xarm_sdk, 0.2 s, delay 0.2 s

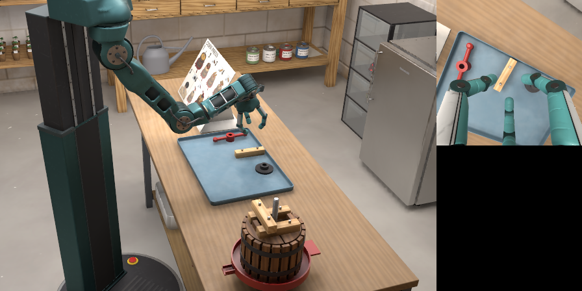R 329 476 144, 13 25 -96, 72 -68 -8, 51, tips 0 -34 153, 29 17 153, -29 17 153. Base. Camera 1107 -1163 1143, -42 75 -52, 86 50 2
arm.set_servo_cartesian([328.8, 475.6, 144.3, -175.3, -15.4, 45.4])
arm.set_gripper_position(292)
arm.move_thumb(0.0, -33.8, 152.6)
arm.move_index(29.1, 16.8, 152.9)
arm.move_middle(-29.2, 16.9, 152.5)
base.move(0.0, 0.0, 0.0)

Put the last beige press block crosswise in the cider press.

arm.set_servo_cartesian([328.9, 475.5, 84.9, -176.5, -11.9, 45.7])
arm.set_gripper_position(293)
arm.move_index(29.0, 17.2, 152.9)
arm.move_middle(-29.0, 17.4, 152.6)
